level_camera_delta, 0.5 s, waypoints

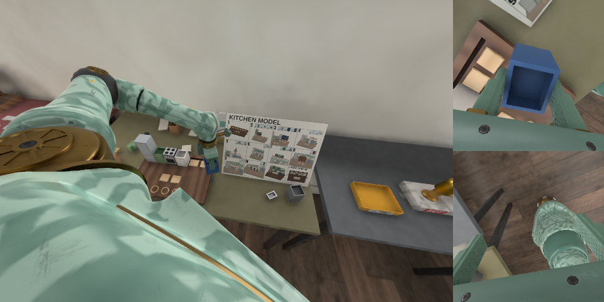R 507 366 -129, 0 100 0, -31 0 -95, 110. L -69 535 384, 0 100 -1, 29 0 -96, 50. Base. Head 39 50. Camera 669, 0 77 64, 100 0 0

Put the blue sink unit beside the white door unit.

R500500500 L411528563501550501494 B500500500
